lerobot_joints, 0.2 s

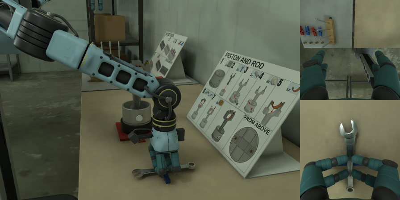R joints 67 58 -96 54 95 -63 -94, 496 -499 3, 0 1 -100, 0 100 1, 5, tips 19 -11 108, 19 11 108, -19 10 108, -19 -10 108. L joints 147 72 -115 108 -65 113 -53, 376 346 422, 0 0 -100, 0 -100 0, 112, tips 19 66 131, 19 -66 131, -19 -66 131, -19 66 131. Torso joints 740. Base. Camera 328 -1081 416, 21 92 -33, 98 -22 0
{"right_j1.pos": 67.4, "right_j2.pos": 57.8, "right_j3.pos": -95.7, "right_j4.pos": 54.2, "right_j5.pos": 95.3, "right_j6.pos": -62.7, "right_j7.pos": -94.4, "right_grip.pos": 5, "right_thumb_x.pos": 18.6, "right_thumb_y.pos": -10.5, "right_thumb_z.pos": 107.9, "right_index_x.pos": 18.6, "right_index_y.pos": 10.9, "right_index_z.pos": 107.5, "right_middle_x.pos": -18.6, "right_middle_y.pos": 10.1, "right_middle_z.pos": 107.7, "right_ring_x.pos": -18.6, "right_ring_y.pos": -10.1, "right_ring_z.pos": 107.8, "left_j1.pos": 146.6, "left_j2.pos": 72.3, "left_j3.pos": -114.5, "left_j4.pos": 107.5, "left_j5.pos": -64.8, "left_j6.pos": 113.3, "left_j7.pos": -53.1, "left_grip.pos": 100, "left_thumb_x.pos": 18.6, "left_thumb_y.pos": 66.1, "left_thumb_z.pos": 131.1, "left_index_x.pos": 18.6, "left_index_y.pos": -66.1, "left_index_z.pos": 131.1, "left_middle_x.pos": -18.6, "left_middle_y.pos": -66.1, "left_middle_z.pos": 131.1, "left_ring_x.pos": -18.6, "left_ring_y.pos": 66.1, "left_ring_z.pos": 131.0, "t1.pos": 740.0, "forward.pos": 0.0, "left.pos": 0.0, "turn_left.pos": 0.0}

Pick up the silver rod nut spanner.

{"right_j1.pos": 66.7, "right_j2.pos": 57.0, "right_j3.pos": -95.7, "right_j4.pos": 53.1, "right_j5.pos": 95.6, "right_j6.pos": -62.3, "right_j7.pos": -94.9, "right_grip.pos": 15, "right_thumb_x.pos": 18.6, "right_thumb_y.pos": -17.5, "right_thumb_z.pos": 108.0, "right_index_x.pos": 18.6, "right_index_y.pos": 16.9, "right_index_z.pos": 107.5, "right_middle_x.pos": -18.6, "right_middle_y.pos": 17.1, "right_middle_z.pos": 107.7, "right_ring_x.pos": -18.6, "right_ring_y.pos": -17.1, "right_ring_z.pos": 107.9, "left_j1.pos": 146.5, "left_j2.pos": 72.2, "left_j3.pos": -114.6, "left_j4.pos": 107.4, "left_j5.pos": -64.8, "left_j6.pos": 113.2, "left_j7.pos": -53.1, "left_grip.pos": 100, "left_thumb_x.pos": 18.6, "left_thumb_y.pos": 66.1, "left_thumb_z.pos": 131.0, "left_index_x.pos": 18.6, "left_index_y.pos": -66.1, "left_index_z.pos": 131.1, "left_middle_x.pos": -18.6, "left_middle_y.pos": -66.1, "left_middle_z.pos": 131.1, "left_ring_x.pos": -18.6, "left_ring_y.pos": 66.1, "left_ring_z.pos": 131.0, "t1.pos": 739.8, "forward.pos": 0.0, "left.pos": 0.1, "turn_left.pos": 0.0}
